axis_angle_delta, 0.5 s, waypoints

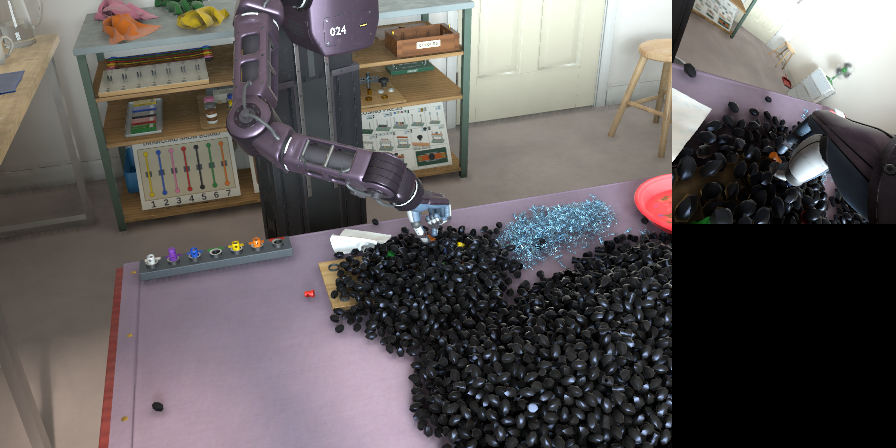R 476 -67 44, 11 14 -98, -29 95 10, 6, tips 12 26 104, 13 53 106, 6 37 63, -8 34 55, -17 33 50. Base. Camera 1402 -781 733, -76 42 -49, 52 85 -7

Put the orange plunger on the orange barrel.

position: 0.0 0.0 -0.6; gripper: 0.6; thumb: 0.0 -0.1 0.0; index: 0.0 0.0 0.0; middle: 0.0 0.0 0.0; ring: 0.0 0.0 -0.1; little: -0.1 0.0 0.0
base: 0.0 0.0 0.0
